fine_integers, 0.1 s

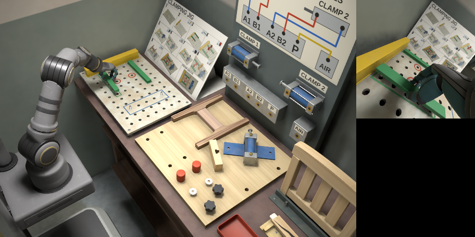R 464 334 72, 1 19 -98, 100 -9 0, 16, tips 11 23 104, 17 51 106, 2 52 104. Base. Camera 10 -872 1078, 40 58 -71, 82 -57 0
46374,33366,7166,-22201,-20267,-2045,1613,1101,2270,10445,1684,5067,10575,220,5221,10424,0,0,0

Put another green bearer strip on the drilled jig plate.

46424,33410,6609,-21663,-20656,-2085,66,1571,4906,9463,1655,3236,9800,327,4417,10131,-14,-2,0
